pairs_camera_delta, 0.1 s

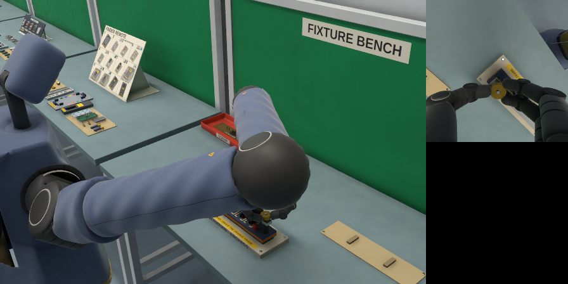R 148 208 1322, 6 87 49, -99 -2 15, 17, tips 0 -21 158, 15 18 160, -15 19 160. Base. Camera 927, -5 -87 -49

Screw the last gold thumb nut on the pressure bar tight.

position x=-1 y=+2 z=-2 rotation rx=+1.4 ry=+21.3 rz=+12.0 grip=-15 thumb thumb_x=+0 thumb_y=+7 thumb_z=-3 index index_x=+0 index_y=-5 index_z=-2 middle middle_x=+0 middle_y=-4 middle_z=-2 | base forward=+0 left=+0 turn_left=+0.0
